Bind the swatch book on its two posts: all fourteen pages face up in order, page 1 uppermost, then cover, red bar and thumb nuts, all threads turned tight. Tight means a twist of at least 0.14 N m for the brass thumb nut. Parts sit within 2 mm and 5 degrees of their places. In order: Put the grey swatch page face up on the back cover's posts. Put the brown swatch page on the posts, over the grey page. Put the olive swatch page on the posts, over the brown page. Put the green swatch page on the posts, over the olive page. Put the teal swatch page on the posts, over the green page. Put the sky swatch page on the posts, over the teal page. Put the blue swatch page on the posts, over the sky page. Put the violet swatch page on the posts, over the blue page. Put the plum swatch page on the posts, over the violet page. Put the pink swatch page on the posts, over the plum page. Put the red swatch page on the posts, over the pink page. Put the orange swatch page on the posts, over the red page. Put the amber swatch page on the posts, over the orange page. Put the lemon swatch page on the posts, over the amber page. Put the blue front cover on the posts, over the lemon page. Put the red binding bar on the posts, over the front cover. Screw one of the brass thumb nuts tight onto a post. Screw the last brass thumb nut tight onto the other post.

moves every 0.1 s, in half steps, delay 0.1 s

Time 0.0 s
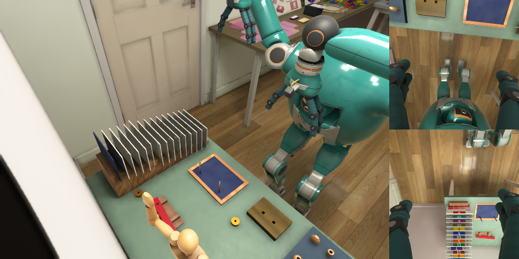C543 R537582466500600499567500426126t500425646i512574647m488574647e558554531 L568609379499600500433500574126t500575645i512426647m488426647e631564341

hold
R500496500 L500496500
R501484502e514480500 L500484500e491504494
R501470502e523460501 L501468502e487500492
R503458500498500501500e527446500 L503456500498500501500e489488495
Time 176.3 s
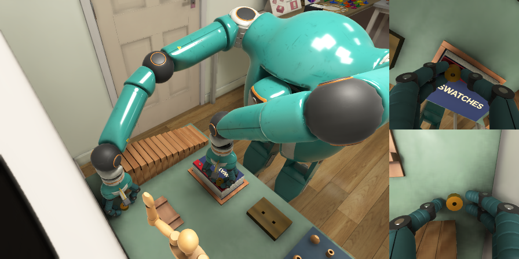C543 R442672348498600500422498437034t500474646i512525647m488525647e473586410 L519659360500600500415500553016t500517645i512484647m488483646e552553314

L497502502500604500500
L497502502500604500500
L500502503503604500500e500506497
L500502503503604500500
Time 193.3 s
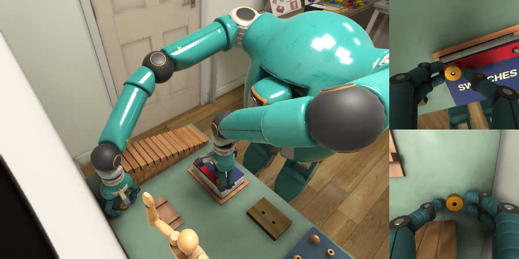C543 R442672348498600500422499437034t500474646i512525646m488525647e473586410 L520659361500600500452500587029t500523645i512477646m488478647e552553313

L497500500500394500500
L500502497500394500500
L500500497500392500500e497490507
L499500498500392500500
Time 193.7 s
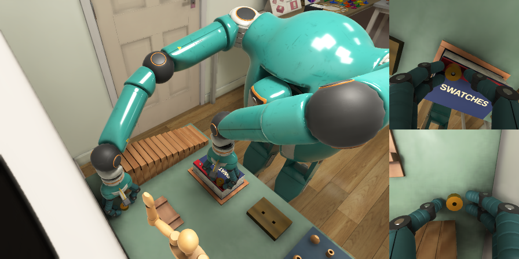C543 R442672348498600500422499437034t500474646i512525646m488525647e473586410 L520659361500600500407500536029t500523645i512477646m488478647e552553314

L499500498499394498500
L500498497499394498500
Rt500498500 L500500497498392501500
L500500497498392501500e497488510
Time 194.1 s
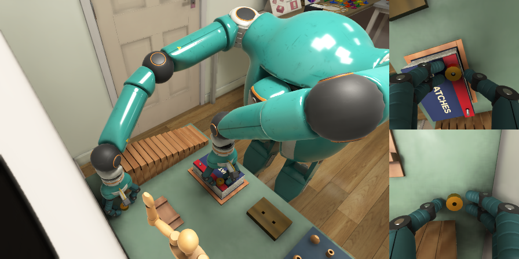C543 R442672348498600500422499437034t500474646i512525646m488525647e473586410 L520659360500600500409500458029t500523645i512477646m488478647e552551315

L500500500500394500500
L500500500500394500500
L502500499500400500500e497490510
L502500499500436500500
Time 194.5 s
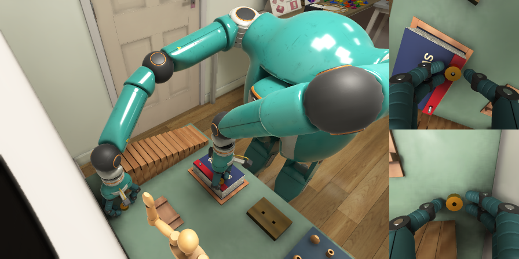C543 R442672348498600500422498437034t500474645i512525646m488525647e473586410 L520659360500600500475500403029t500523645i512477646m488478647e551548317

hold
Ri500500501
Rt500499501
Lt500496500i500504500m500504500
Rt500499501 L497500500t500495500m500505500
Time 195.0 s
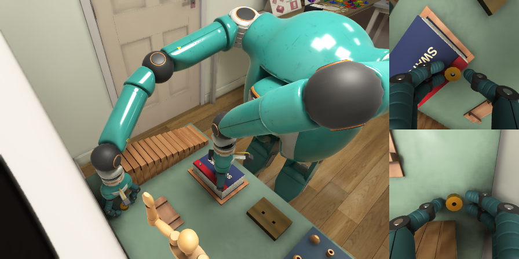C543 R442672348498600500422498437034t500474645i512525647m488525647e473586410 L520659360500600500485500401029t500523645i512477646m488478647e551548317

L496500498i500504500
L497500500500506500500t500495500i500504500m500505500
L499500498500514500500t500495500i500504500m500501500
L499502498500532500500t500500501i500505500
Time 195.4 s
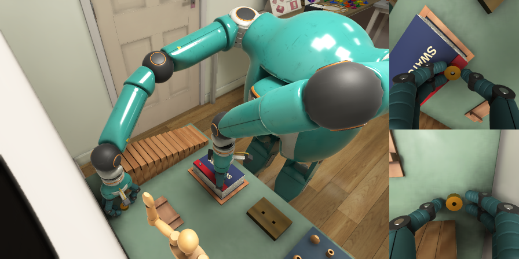C543 R442672348498600500422498437034t500474646i512525647m488525647e473586410 L520658360499600500480500402019t500518646i512481647m488482647e551548317

L499502498502550499500t500496498i500503499m500504498
L497502500502574499500t500487494i500510496m500512496
L497500500500592500500t500483492i500512495m500514495e500506497
Ri500500499 L497500502500600500500t500485493i500512495
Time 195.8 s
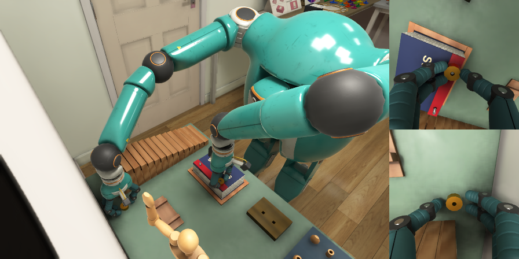C543 R442672348498600500422498437034t500474646i512525647m488525647e473586410 L519659360500600500433500425016t500516645i512482646m488483646e552550316

L497500502500602500500t500485494i500513496
L497500502501602502500
L500500503501602502500e500504497
L500500503500604500500
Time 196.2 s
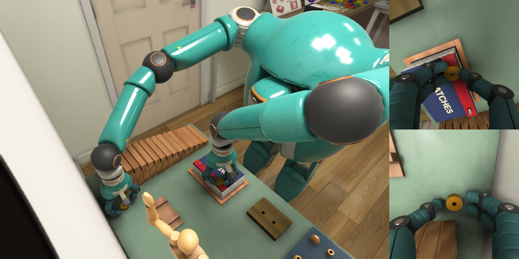C543 R442672348498600500422498437034t500474646i512525646m488525647e473586410 L519659361500600500400500492016t500516645i512483646m488484646e552552315

Ri500500501 L500500503500604500500
L500500503500602500500
L500500503500602500500e500502500
L501500504502602499500
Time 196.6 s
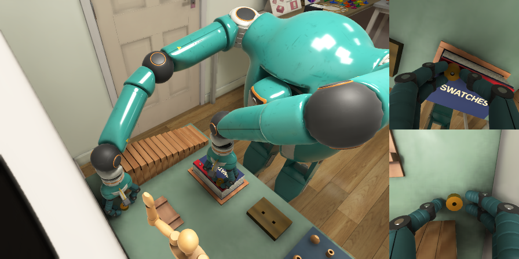C543 R442672348498600500422498437034t500474646i512525647m488525647e473586410 L519659361500600499423500564016t500516645i512483647m488484646e552553314

L501500504503602500500
L502500503503602500500e502502496
Ri500501500 L503500500500602500500t500482492i500515494m500515495
L503500500500604500500m500515494
